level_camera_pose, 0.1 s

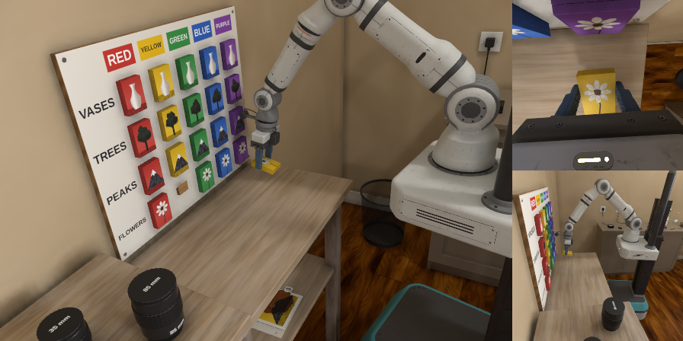R -31 614 1200, -14 99 5, 48 3 88, 55. Camera 1436, -4 47 88, 100 9 0
R492654550486599505548503588055

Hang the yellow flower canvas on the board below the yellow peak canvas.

R487650543471595508547507588054
